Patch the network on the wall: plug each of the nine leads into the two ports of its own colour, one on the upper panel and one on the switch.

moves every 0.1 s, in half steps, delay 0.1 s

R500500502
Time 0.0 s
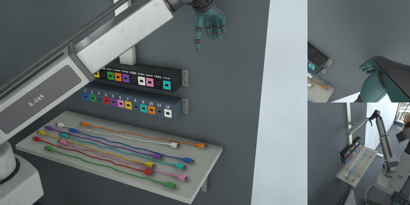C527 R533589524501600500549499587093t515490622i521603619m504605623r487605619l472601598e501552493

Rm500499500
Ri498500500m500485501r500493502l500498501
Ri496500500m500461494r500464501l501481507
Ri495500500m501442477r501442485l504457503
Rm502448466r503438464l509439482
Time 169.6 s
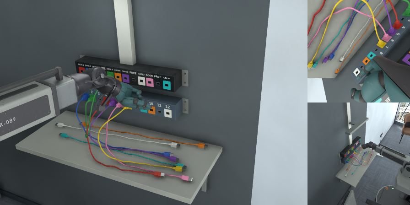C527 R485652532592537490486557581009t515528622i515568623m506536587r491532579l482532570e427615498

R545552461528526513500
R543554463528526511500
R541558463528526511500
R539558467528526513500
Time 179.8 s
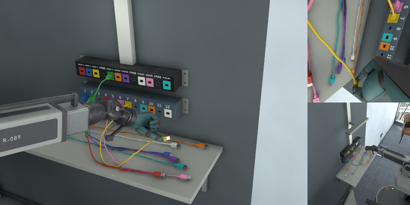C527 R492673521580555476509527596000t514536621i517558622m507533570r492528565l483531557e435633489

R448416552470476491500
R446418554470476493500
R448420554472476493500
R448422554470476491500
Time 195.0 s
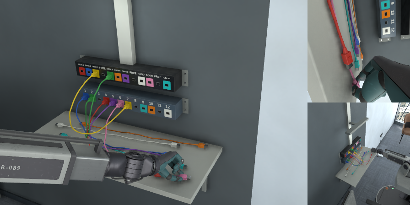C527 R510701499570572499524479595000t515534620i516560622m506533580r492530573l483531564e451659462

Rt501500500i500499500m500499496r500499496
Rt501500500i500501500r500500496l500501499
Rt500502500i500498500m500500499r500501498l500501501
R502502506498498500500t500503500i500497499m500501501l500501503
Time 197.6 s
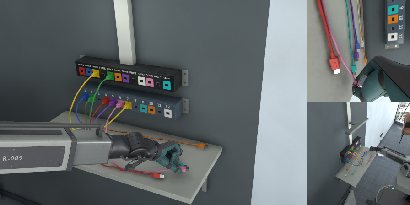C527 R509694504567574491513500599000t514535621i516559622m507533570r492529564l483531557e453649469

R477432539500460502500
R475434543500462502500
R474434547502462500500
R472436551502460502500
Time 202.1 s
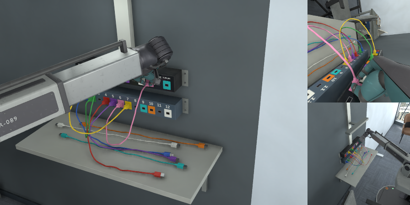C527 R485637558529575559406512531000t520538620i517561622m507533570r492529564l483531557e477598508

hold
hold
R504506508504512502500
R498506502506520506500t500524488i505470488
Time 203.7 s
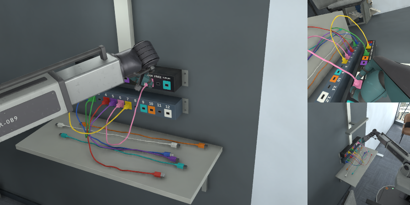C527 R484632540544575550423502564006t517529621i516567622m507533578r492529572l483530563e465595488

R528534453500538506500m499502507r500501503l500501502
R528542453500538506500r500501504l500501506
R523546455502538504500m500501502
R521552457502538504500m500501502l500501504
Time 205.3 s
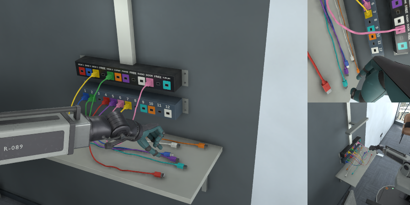C527 R492682507557582493522493597009t515528622i515568622m506537587r492532579l482532570e441633469

R494558486500528502500
R496542490500520502500
R498522494500512502500
hold
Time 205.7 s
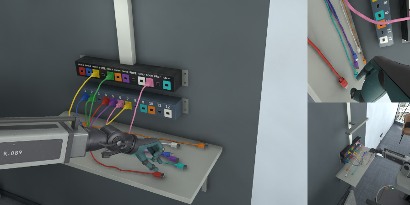C527 R491693503553583484539493592009t515528622i515568622m506537587r492532579l482532570e437643471

hold
hold
R500504502496500494500
R498506502496500488500
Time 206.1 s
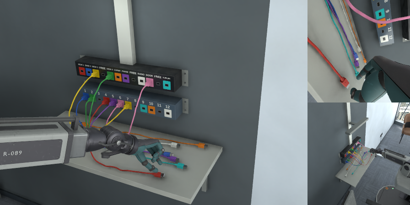C527 R490693503553583483540493591009t515528622i515568622m506537587r492532579l482532570e436644472

R496508502496500488500
R496506500496500488500
R498506502496500488500
R498506502496500490500
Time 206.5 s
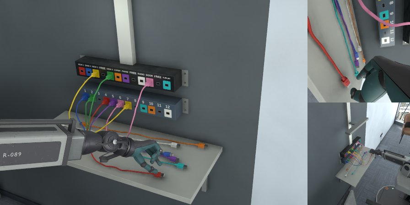C527 R490694503561577481539492592009t515528622i515568622m506537587r492532579l482532570e433646472

R498506502496500492500
R498504502496500492500
R498504502496500490500
R498506502496500492500
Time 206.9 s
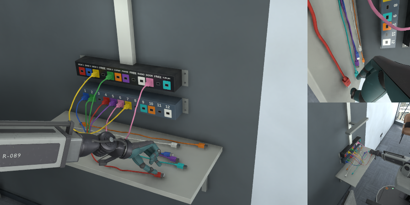C527 R489695503566573479539492592009t515528622i515568622m506537587r492532579l482532570e430649473

R498508502498500492500
R498508502498500492500
R498506502496500492500
R498506502496500492500
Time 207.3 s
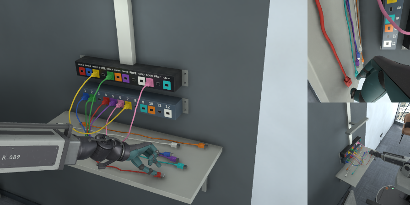C527 R489696504570568478538491592009t515528622i515568622m506537587r492532579l482532570e428652474

R498510502498500492500
R498512502498500494500
R498516504498500496500
R496520506498498496500
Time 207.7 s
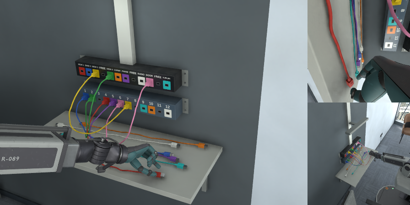C527 R488698504573564477538491592009t515528622i515568622m506537587r492532579l482532570e426655474

R496522506
R496520504500500500500
R500512502
hold
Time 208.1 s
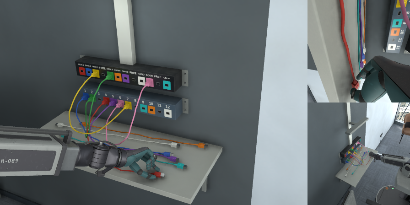C527 R487702505574563477537490592009t515528622i515568622m506537587r492532579l482532570e425659475

hold
R500502500t500502500i500503500
Rt500504500i500500501
hold
hold
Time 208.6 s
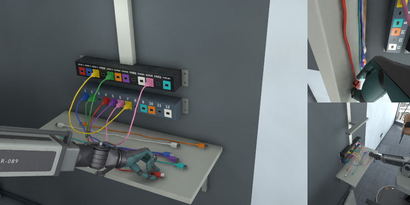C527 R487702504574563477537490592007t515530622i515569623m506537587r492532579l482532570e425659475

Ri500496500
Rt500502499m500500499
Rt501510497i501489498m500499497r500499497l500500498
Rt502517494i503483496m500498496r500499496l501499496
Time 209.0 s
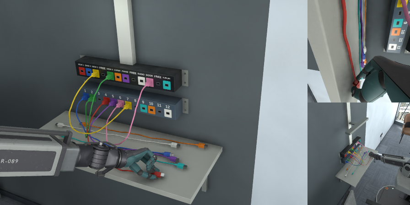C527 R487702504574563477537490592003t515533622i515565623m506537587r492532579l482532570e425659475

Rt502517493i503482495m500498496r500499496
Rt499495501i499501500m500501502r500500501l500501502
Rt499494502i499502500l500501502
Rt499494502
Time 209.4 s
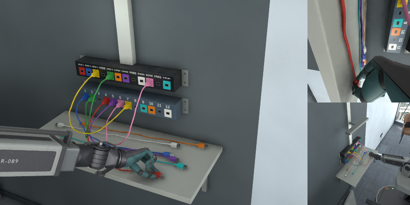C527 R487702504574563477537490592000t515534621i516562622m506536584r492531576l482532568e425659475

Rt500503500i500499500m500500501l500500502
Rt501513496i501490498m500498497r500499497l500500499
Rt501504500i500503501m500500501r499500500l500500502
Rt500501500i499503500m500500501
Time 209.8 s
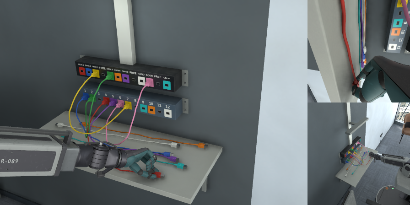C527 R487702504574563477537490592000t515535621i516562622m506536585r492531577l482532569e425659475

Rt501502500i500499500m500500499r500500498l501500500
Rt500504499m500498496r501499496l501500497
R502500502496500500500l501499496
R502502504492500504500t500504499m500498496r500499496l501499497
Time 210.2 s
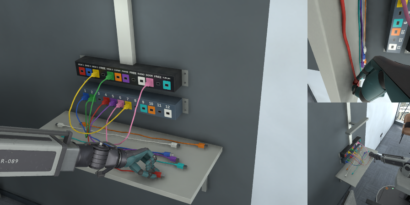C527 R487702504574563477537491592000t515536622i516564622m506535584r492530576l482532568e425659475

R502504504488500506500t501505499i501496499m500499496r500499496l501500498
R504506504488500506500l501500498
R502504504490500504500t501504499r500500497
Rm500500498
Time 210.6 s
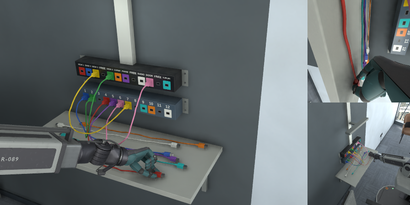C527 R488703505572563472537499593000t514537622i516564622m506534580r492529572l483531564e426658477

hold
R502502502
hold
Rt502509497i501491498
Rt503517493i502483496m500499499r500500497l501500499
Rt504522490i503478493m501499496r500499496l501500497
Rr500499496l501500496
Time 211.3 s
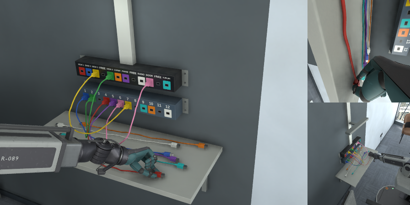C527 R488703505572563471537500593000t514537622i516563622m506534578r492530571l483531563e427658478

Rt504522490i504478493m500499496r500499496
Rm500499496r500500496l500500497
Rm500500496
R500500494498498504500r499500497
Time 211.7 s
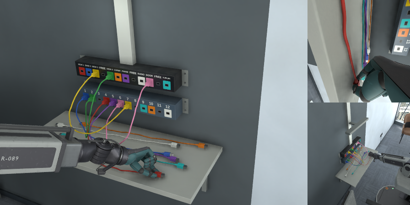C527 R488702505572563471537500593000t514538621i517562622m507532573r492529567l483531559e427657478

R501494482496496512500
R499488472493492520500
R495484468491490526500
R491482468491486530500
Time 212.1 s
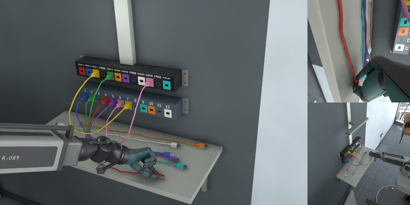C527 R487701502568567471534505594000t515539621i518563623m507533571r492528565l483531557e429654475

R485480467489484532500t505521491i501477492m500500499r500500498l501500500
R479480469487484534500
R473482473485484534500
R469482477485484534500
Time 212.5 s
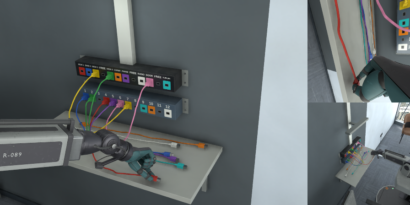C527 R484698495555578472522519596000t515538622i516562622m507533570r492528564l483531557e434643469

R465482479483484533500
R458482485481484533500
R448482492477484533500
R436482502477486531500
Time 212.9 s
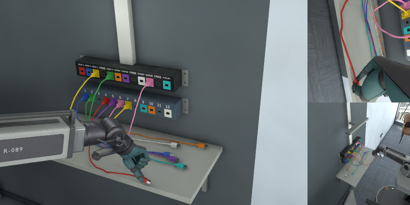C527 R475694490540586468505533594000t516538622i516562622m507533570r492528564l483531557e437635468

R422482511475484527500
R411480521473484525500
R403478533471484523500
R397476541473486519500
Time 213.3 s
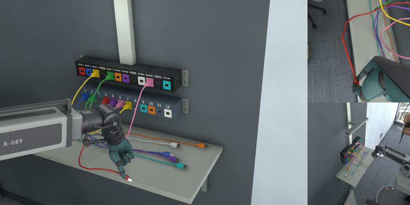C527 R459690492527586457486548587000t516538622i516562622m507533570r492528564l483531557e434629475

R396476545476488513500
R396472549478488511500
R400466551482488507500
R404460553486488506500
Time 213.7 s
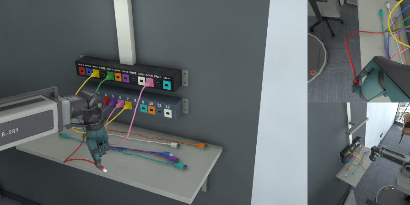C527 R438685500524580446472559575000t516538622i516562622m507533570r492528564l483531557e421625489

R408450553488490502500
R416442553492490500500
R424432552498490496500
R432422550502490494500
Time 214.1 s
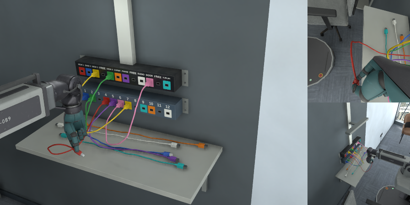C527 R418674511528576442465565568000t516538622i516562622m507533570r492528564l483531557e406617501

R442414550508490492500
R454410553512490492500t502522489
R464408557518488491500
R470408563522486491500
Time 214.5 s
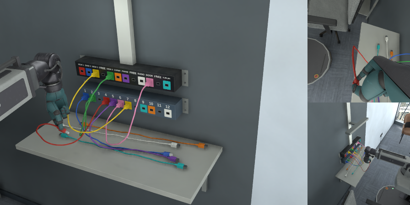C527 R406657521536578448462563568000t516538622i516562622m507533570r492528564l483531557e393603507

R478416569528484491500
R486428574530480491500
R493444578532478493500
R497458582530476493500
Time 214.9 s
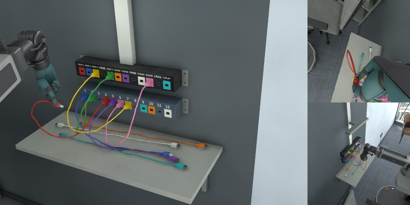C527 R401640536546583469457552574000t516538621i516562622m507533570r492528564l483531557e385589510

R501472578530474495500
R503478578532474497500
R506486574532474499500
R508494572530474499500
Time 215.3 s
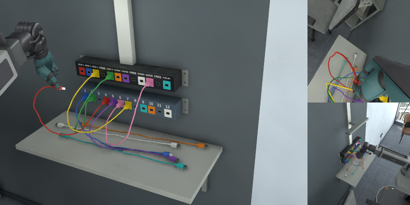C527 R400632553553585496445538575000t516538621i516562622m507533570r492528564l483531557e385585514

R510500568530474499500
R510502566532472499500
R510506562532472499500
R510508560530474499500
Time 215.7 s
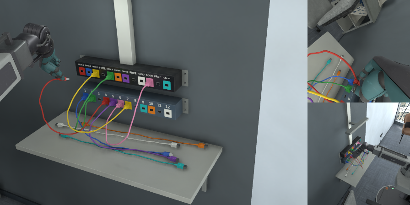C527 R401631568551582524431523569000t516538621i516562622m507533570r492528564l483531557e389588517

R512512556530474501500
R514516556532474501500
R522520553530474503500
R528524549528476503500
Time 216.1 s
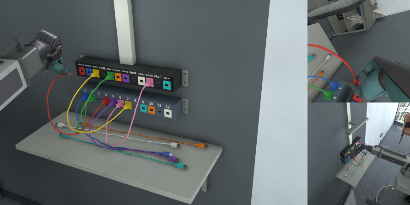C527 R403633581545574550419510558000t516538621i516562622m507533570r492528564l483531557e396595519

R535524537522482501500
R533522525514488500500
R522512511
R510506504502498500500
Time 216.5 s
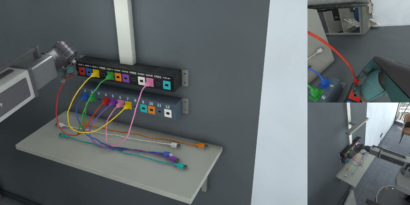C527 R408637590536566566412501547000t516538621i516562622m507533570r492528564l483531557e406603523

hold
R502500500
hold
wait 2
R508500502500496500500
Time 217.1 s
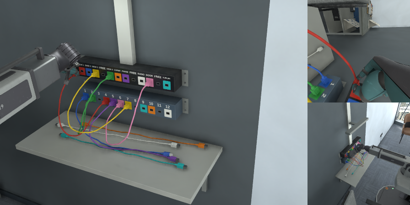C527 R409638590536565567411501546000t516538621i516562622m507533570r492528564l483531557e407604523

R512500504500494500500
R512500508
R508500510498498500500
R508500510
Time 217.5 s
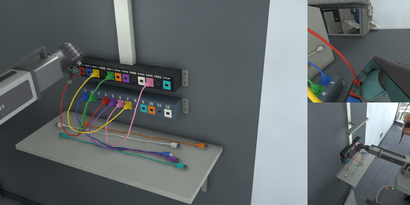C527 R411638591534565568410501544000t516538621i516562622m507533570r492528564l483531557e409604525

R508500510500500500500
R508500510
R508500512
hold
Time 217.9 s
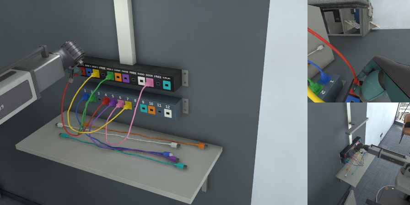C527 R411638593534565568410501544000t517538621i516562622m507533570r492528564l483531557e410604527

R508502510
hold
Rt500521491
hold
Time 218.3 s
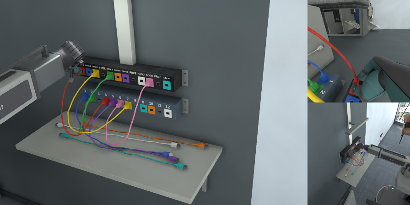C527 R411637593533565568410501543000t517538621i516562622m507533570r492528564l483531557e410604527

R504502504
R498502496500500500500
R494502490
R492500488t502522490
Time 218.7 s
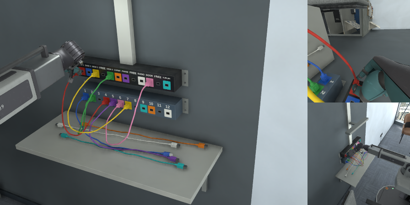C527 R411638592533565568410501543000t515538622i516562622m507533570r492528564l483531557e410604526

R496498490
R500500496
hold
Rt505522490
hold
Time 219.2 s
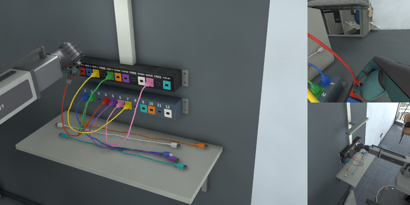C527 R410638590534565568410501543000t514538622i516562622m507533570r492528564l483531557e408604524

hold
hold
R502500498
hold
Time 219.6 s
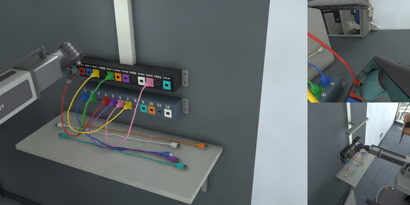C527 R410638590534565568410501543000t514538622i516562622m507533570r492528564l483531557e408604524

hold
hold
R506500502498504504500
R508498502498506506500
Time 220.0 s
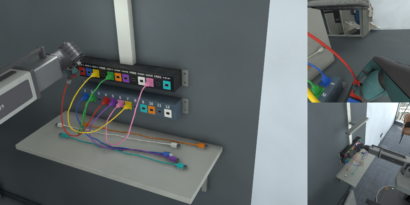C527 R410638590534566568410501544000t514538622i516562622m507533570r492528564l483531557e408604524

R508498502498508506500
R506500502498506504500
Rt505523489i503479493
R502500500500502502500
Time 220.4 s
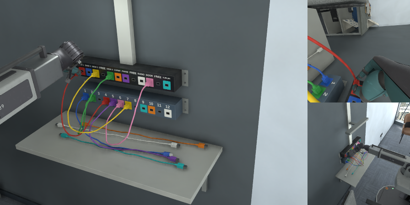C527 R411638591534568565412499548000t514538622i516562622m507533570r492528564l483531557e409604525

hold
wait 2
R502500502
hold
R504500506
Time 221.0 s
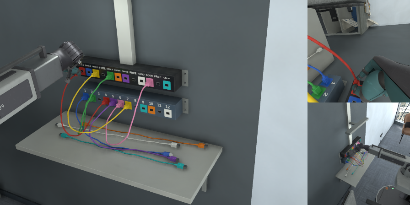C527 R411638591534568565412498548000t515538622i516562622m507533570r492528564l483531557e409604525

R506500508
R508500510
R508500510
R508500510
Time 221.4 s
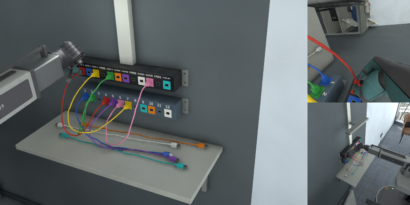C527 R411638592534568565412498548000t515538622i516562622m507533570r492528564l483531557e409604526

R506500510
hold
R506502506
hold
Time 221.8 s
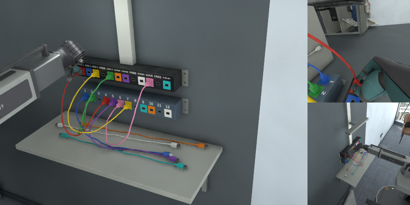C527 R412637593534568565412498548000t516538622i516562622m507533570r492528564l483531557e410603528

hold
hold
R508502508500496496500
R510504510498492494500
hold
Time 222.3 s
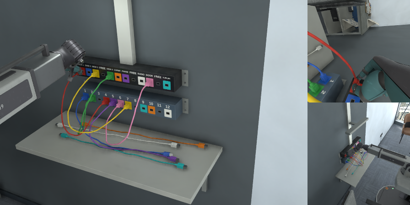C527 R412637594534568565411500546000t516538621i516562622m507533570r492528564l483531557e410603528

hold
hold
R512502510498490496500t504530483i506468487r500501499
R515504517496482492500t505533481i507465485
